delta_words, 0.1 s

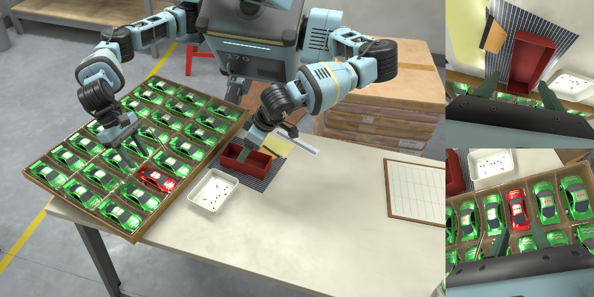R -242 741 728, 43 87 -26, -53 1 -85, 45. L 70 755 778, -32 94 15, -43 -1 -90, 80. Camera 819, 0 69 72, 100 0 0

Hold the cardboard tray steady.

R right 0 L right 4 up 17 away 39 tipaway 1 cw 1 tipleft 1 close 3
